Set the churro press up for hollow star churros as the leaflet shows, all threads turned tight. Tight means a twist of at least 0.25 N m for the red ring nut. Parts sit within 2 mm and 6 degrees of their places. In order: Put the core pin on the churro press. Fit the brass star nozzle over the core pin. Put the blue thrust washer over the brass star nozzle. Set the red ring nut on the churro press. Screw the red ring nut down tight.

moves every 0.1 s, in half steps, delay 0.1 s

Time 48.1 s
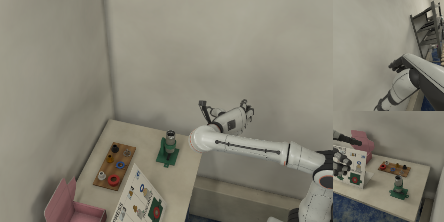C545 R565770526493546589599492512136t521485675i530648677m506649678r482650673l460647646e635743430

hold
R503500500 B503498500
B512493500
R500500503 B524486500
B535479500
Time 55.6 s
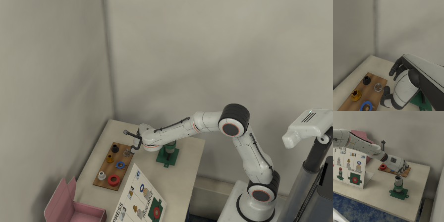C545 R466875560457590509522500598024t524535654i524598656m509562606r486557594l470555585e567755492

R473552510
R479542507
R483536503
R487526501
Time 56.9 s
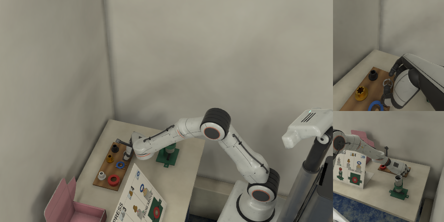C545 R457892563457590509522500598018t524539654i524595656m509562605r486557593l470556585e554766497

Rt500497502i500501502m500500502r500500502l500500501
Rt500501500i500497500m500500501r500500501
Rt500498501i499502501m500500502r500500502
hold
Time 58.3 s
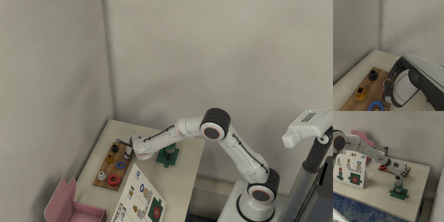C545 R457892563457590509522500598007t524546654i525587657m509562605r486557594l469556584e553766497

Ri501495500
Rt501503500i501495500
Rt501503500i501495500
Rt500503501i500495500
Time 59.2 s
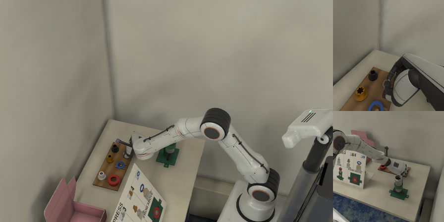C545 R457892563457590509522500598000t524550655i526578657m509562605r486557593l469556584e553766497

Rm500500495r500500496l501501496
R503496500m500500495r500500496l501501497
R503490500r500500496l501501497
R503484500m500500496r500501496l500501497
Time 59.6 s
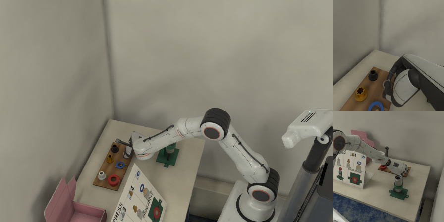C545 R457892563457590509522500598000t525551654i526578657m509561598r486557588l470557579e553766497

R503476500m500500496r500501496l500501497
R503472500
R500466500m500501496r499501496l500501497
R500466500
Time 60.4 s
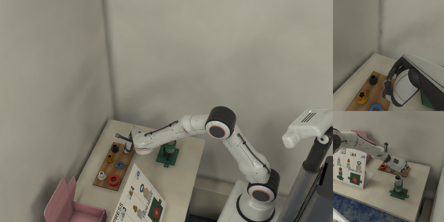C545 R457883563457590509522500598000t525551654i526578657m509563590r486559580l469559573e558762496

R513486499500500497500
R525470497
R538448496501500496500
R550436494500500494500
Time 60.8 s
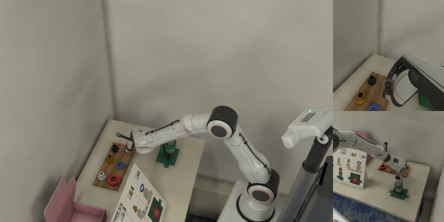C545 R460880563458590510522500598000t525551654i526578657m509564589r486560579l469560572e560760495

R558428494499500493500
R567422494499500490500
R572422494499500490500
R574424492499500493500
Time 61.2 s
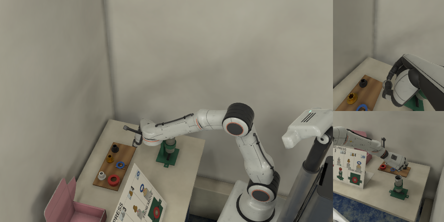C545 R472865561463592510522498598000t525551654i526578657m509564589r486560579l469560572e574751490

R578430494499500493500
R581436494499500490500
R586444494499500490500
R592452494499500490500
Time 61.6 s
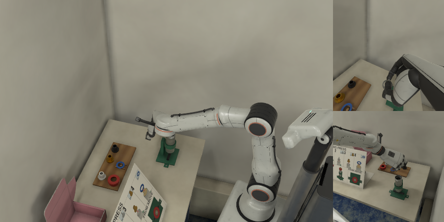C545 R489850560468594509521498598000t525551654i526578657m509564589r486560579l469560572e592745484

R599468496499500490500
R599482498500500492500
R591498498500500492500
R579508498500500492500
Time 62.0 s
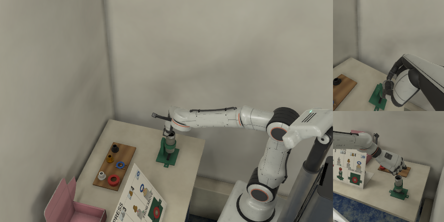C545 R510842559473596509521496598000t525551654i526578657m509564589r486560579l469560572e610743476

R559512498
R538512499499502496500
R520508500499502496500
hold
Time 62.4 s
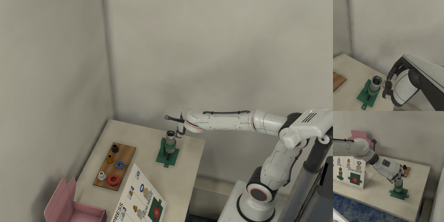C545 R523845559476597509521496598000t525551654i526578657m509564589r486560579l469560572e618744471

hold
R500498500
hold
hold
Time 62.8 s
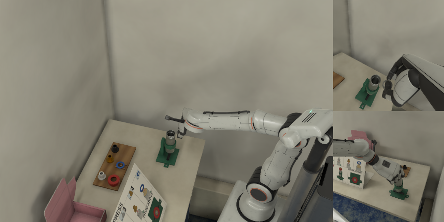C545 R524845559477597509521496598000t525551654i526578657m509564589r486560579l469560572e618744471

hold
R500500500
hold
hold
R500498500
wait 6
R487500507
R472502514
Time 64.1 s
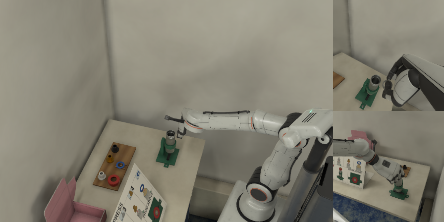C545 R524845559477597509521496598000t525551654i526578657m509564589r486560579l469560572e618743471

R459504521501498499500
R454506522
R464510518
R479514510500500500500
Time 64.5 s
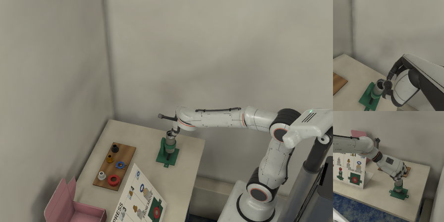C545 R515846563478597509520495598000t525551654i526578657m509564589r486560579l469560572e609743476

R491512503
R499508501
R500504500
R500502500
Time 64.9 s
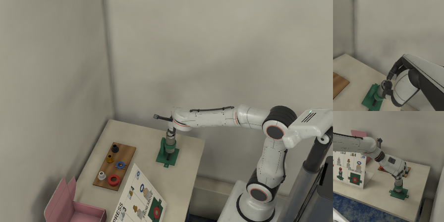C545 R512849564478597509520495598000t525551654i526578657m509564589r486560579l469560572e605743479

R497502500
R496502501
hold
R499502501
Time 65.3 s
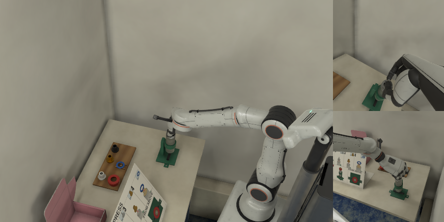C545 R511850564478597509520495598000t525551654i526578657m509564589r486560579l469560572e604743479

R500504500500500503500
R503506500501500507500
R510506499504500516500
R514506497505500523500
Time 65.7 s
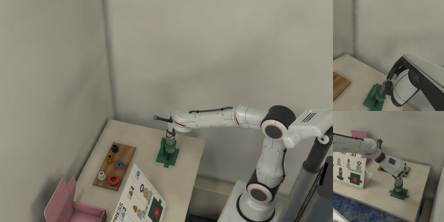C545 R511851564476597510520495598000t525551654i526578657m509564589r486560579l469560572e604743479

R511506497505500523500
R509506497505500520500
R506504497503500511500
hold
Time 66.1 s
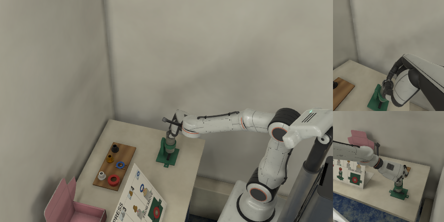C545 R512852564461591513521495598000t525551654i526578657m509564589r486560579l469560572e610743476

hold
Rt500503499i500496498r500501500
Rt500501500i500499499
Rt500499500i500501500r500499500
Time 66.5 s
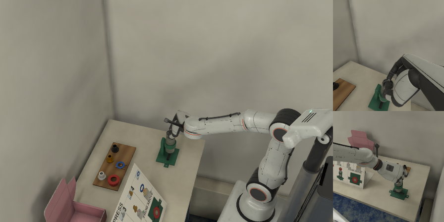C545 R512852564459590513521495598000t525551654i526578657m509564589r486561580l469560572e611743475

Rt500499500r500499500
Rt500498500i500502500
Rt500497500i500502500
Rt500494500i499508500m500499503r500500502l500499502
Rt500489500i499513499m500499508r500499502l500500504
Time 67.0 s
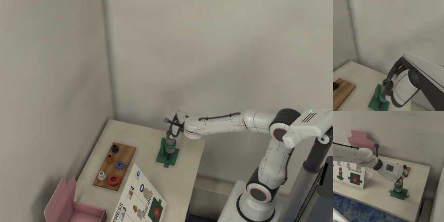C545 R512852564460590513521495598002t524549654i526580657m509564589r486560580l469560572e611743475

Rt499485502i498516499m500499508r500498508l500498505
Rt498487503i498514499m500500509l501497508
Rt499493501m500500508l501498505
Rt500499499m500499507r500500503
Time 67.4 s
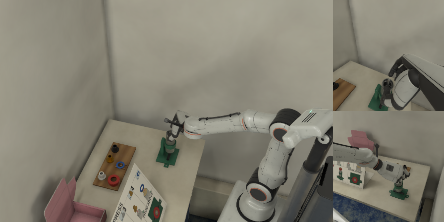C545 R512852564460590513521495598025t524534656i524597656m509563598r486558587l469558578e611743475

Rr500500503l500500502
Rm499499502
R503496500r499500503
R507482499m500500501r499500503l501499501
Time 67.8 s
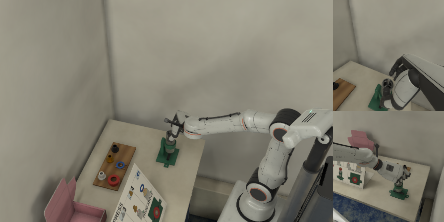C545 R512852564460590513521495598027t523533655i523601656m509562605r486557590l469557582e611743475

R513466496r500500503l501499501
R513458496500498500500l501499501
R504458496499494499500r500500501l501500501
R475470494497484491500
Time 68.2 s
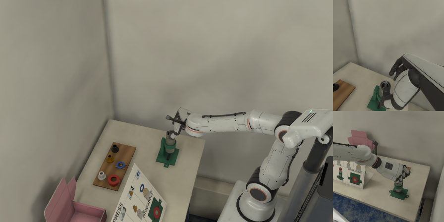C545 R514846563459590513520495598027t524533655i523601656m509562605r486557594l470556584e616743472

R439488492496476487500
R411510492496476487500
R400526492497476489500
R397538489497478491500
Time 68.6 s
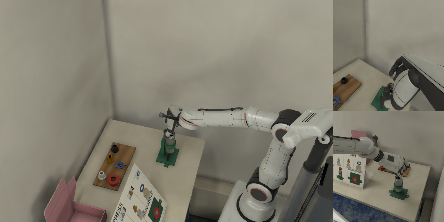C545 R503843561465594506506496600027t524533655i523601656m509562605r486557594l470556584e610743476

R400542489497480494500
R403546489499480496500
R407550490500480497500
R410556490500482497500
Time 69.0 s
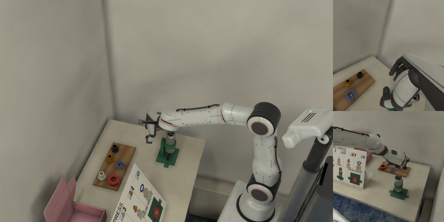C545 R481853558472596499489498599027t524533655i523601656m509562605r486557594l470556584e590745486

R411558489500482497500
R412562488501480499500
R415562488500480500500
R424560488500482500500
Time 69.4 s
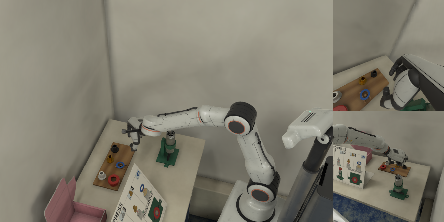C545 R461866555477597495475499597027t524533655i523601656m509562605r486557594l470556584e572753493

R434552492500484500500
R452540494500488500500
R468524495501492501500
R486508497
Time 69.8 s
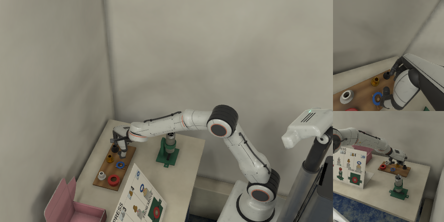C545 R447878553480598491463501593027t524533655i523601656m509562605r486557594l470556584e559762497

R497502500
R501498501
hold
hold
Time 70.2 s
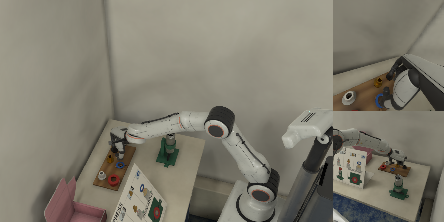C545 R444880553480598492462500592027t524533655i523601656m509562605r486557594l470556584e557763497

hold
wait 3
R492508500
R482518498
R473530498
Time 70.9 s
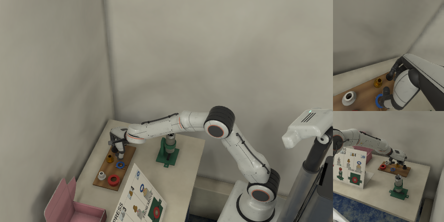C545 R444880553479597492462500592027t524533655i523601656m509562605r486557594l470556584e556764498

R472534497
R480536497
R489534497
R496526499
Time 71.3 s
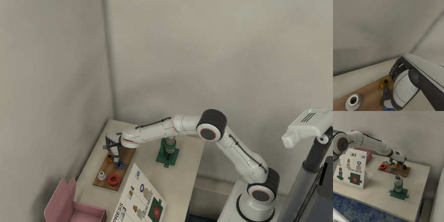C545 R438888552480598491462500592027t524533655i523601656m509562605r486557594l470556584e550769499

R496518499
R499508499
hold
hold
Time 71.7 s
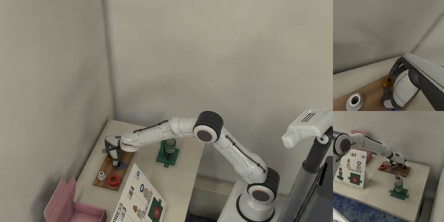C545 R437893552479598491462500592027t524533655i523601656m509562605r486557594l470556584e548772499

Rt500502499i500498500
hold
Rt500501500
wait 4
R501500501t500504500i500498500
Rt501506500i501495500
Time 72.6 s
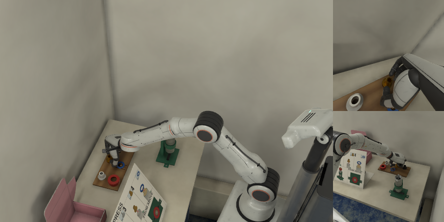C545 R437893552479597492462500592025t524534655i524599656m509562605r486557594l470556584e548772499

hold
Ri500495501
Rt500502500i500495501
Ri500495500
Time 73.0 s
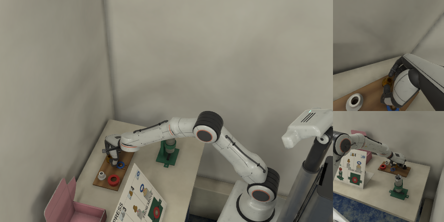C545 R436893552479597492462500592016t524540655i524593657m509562605r486557594l470556584e547772500

Rt500502500i501494500
Rt500503500i501494500
Rt500503500i501494500
Rt500504499i500499499
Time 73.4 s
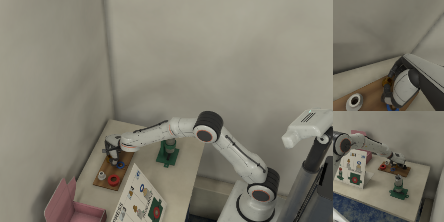C545 R436893552479597492462500592010t524542655i525587657m509562605r486557594l470556584e547772499

Rt500500499i500498498
Rt500502498i500495497m500500498r500500498l500500498
Rt500505498i501492497m500499495r500500496l500500496
Rt501507498r500500496l501500496
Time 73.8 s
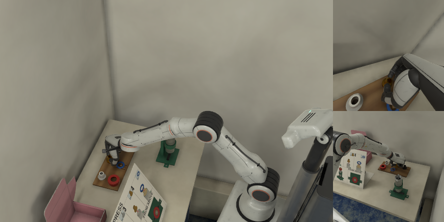C545 R437893552479597492462500592009t524543654i525585656m509562604r486557593l470556583e547772499

Rt501508498i501493498m500500495r500500496l501501496
R503490500i501493497m500500495r500500496l501501496
R503484500i501492497r500501496
R503474500m500500496r500501496l500501497
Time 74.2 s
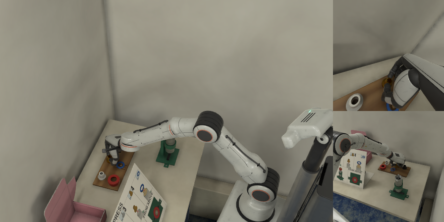C545 R437892552479597492462500592008t524544655i525584657m509561597r486557587l470557578e548772499

R501470499t501508497m500500496r500501496l500501497
R501464499
R503464500m500501496r500501496l500501497
R501476501
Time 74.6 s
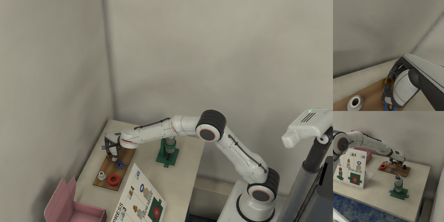C545 R437886552479597492462500592007t524544654i525584657m509561593r486558583l470558575e550769499

hold
Rm500502498r499502498l500501499
hold
hold
hold
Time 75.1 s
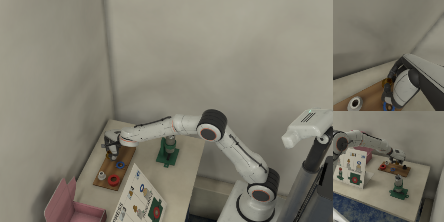C545 R436884552479597492462500592009t524544654i525584657m509564589r486560580l469560572e551769498

R504496499
hold
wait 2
R517488503
R532478505
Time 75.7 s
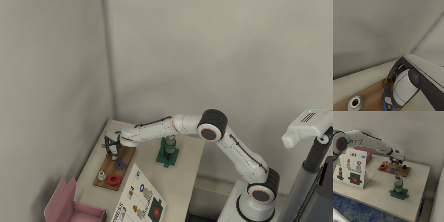C545 R437884552479597492462500592009t524544654i525584657m509564589r486560580l469560572e551768498

R549462508501500499500
R564454511501500496500
R576444512501500496500
R582440512503500494500
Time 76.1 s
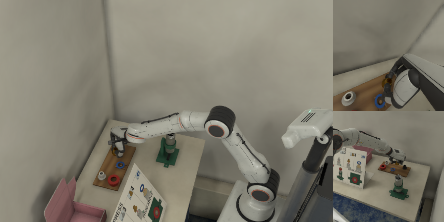C545 R446877553480598493462499592009t524544654i525584657m509564589r486560580l469560572e559761497

R582438512502500493500
R580438514502500493500
R582438512502500493500
R583438514
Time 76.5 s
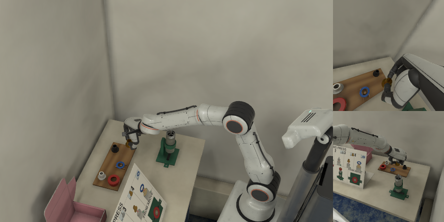C545 R464864556483598495462498592009t524544654i525584657m509564589r486560580l469560572e575752493

R585438512502500493500
R586440514
R585442512503500494500
R586444514502500493500
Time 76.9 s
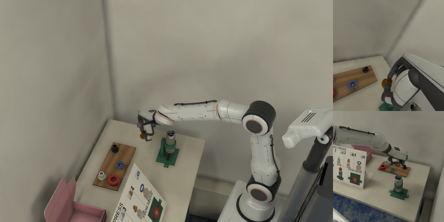C545 R482851559486599496462498592009t524544654i525584657m509564589r486560580l469560572e591745487

R589446514502500493500
R590452512502500493500
R593462513503500492500
R593472513503500492500
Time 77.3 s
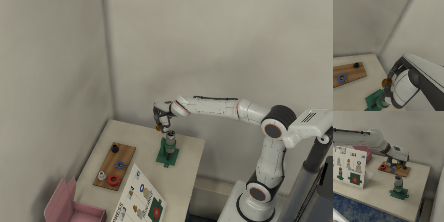C545 R501839563489599499462497592009t524544654i525584657m509564589r486560580l469560572e606743478

R588492510503500492500
R573512507
R549524505502498493500
R528524503
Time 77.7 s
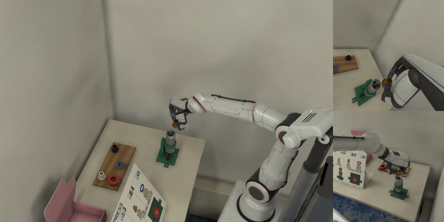C545 R520837565493600501462496592009t524544654i525584657m509564589r486560580l469560572e616743470

R513514502
hold
R501498499
hold
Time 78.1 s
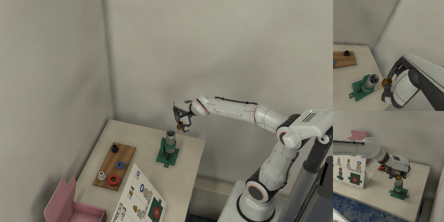C545 R524841566495600501461497592009t524544654i525584657m509564589r486560580l469560572e616743469

hold
hold
hold
R500500500
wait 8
R487498498
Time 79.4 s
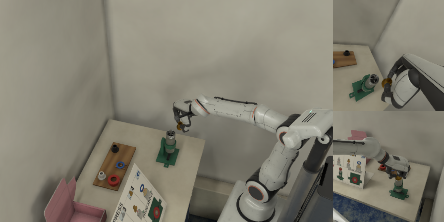C545 R524841565495600501461497592009t524544654i525584657m509564589r486560580l469560572e616743470

R472498497501502499500
R456498495
R452500494501500499500
R462506495
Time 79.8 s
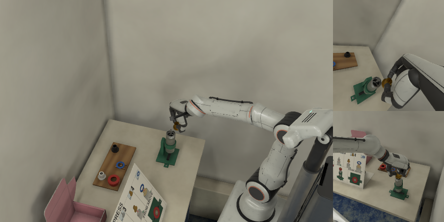C545 R518841565496600502462497592009t524544654i525584657m509564589r486560580l469560572e613743473

R476512495503500500500
R490518498
R500522500
R503522500
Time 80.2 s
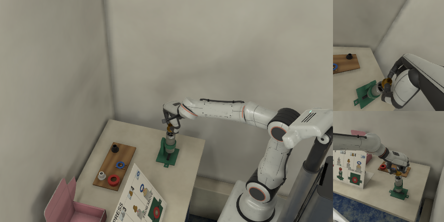C545 R512844564497600503462496592009t524544654i525584657m509564589r486560580l469560572e609743476

R504522499
R503518500
R501512501
R500506500
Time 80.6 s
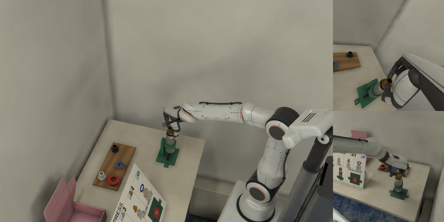C545 R512849564497600503462496592009t524544654i525584657m509564589r486560580l469560572e608743477

R499504499
R497500497
R496500496
R497500497
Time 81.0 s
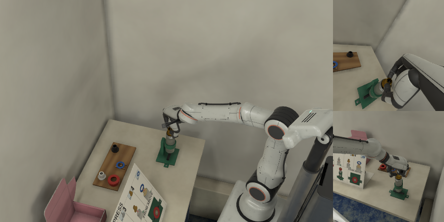C545 R512850564497600503462496592009t524544654i525584657m509564589r486560580l469560572e607743478

R500502500499500501500
R501504501497500506500
R506504503494500511500
R510506502491500520500
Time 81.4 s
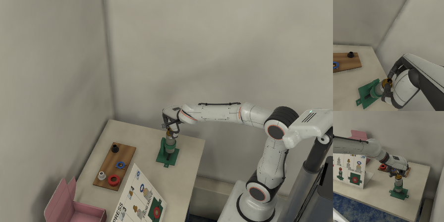C545 R511851564495600502462496592009t524544654i525584657m509564589r486560580l469560572e607743478

R513508504490500524500
R508502506494500517500
hold
hold
